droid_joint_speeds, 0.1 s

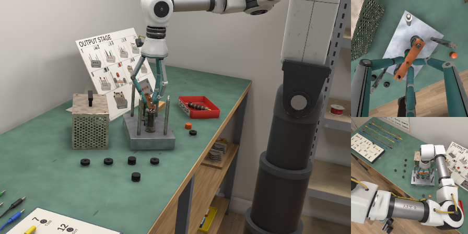R joints 47 59 -62 102 -113 85 7, 448 -272 129, 0 0 -100, -85 -52 0, 18, tips 0 -19 199, 10 9 197, -9 9 198. Torso joints 541. Base. Camera 8 906 560, 27 -89 -36, -94 -32 9

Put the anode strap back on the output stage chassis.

[0.00, 0.00, 0.00, 0.00, 0.00, 0.00, -0.04, 0.98, 0.000, -0.041, 0.010, 0.015, 0.025, 0.005, -0.020, 0.025, 0.010, 0.000, 0.000, 0.000, 0.00]
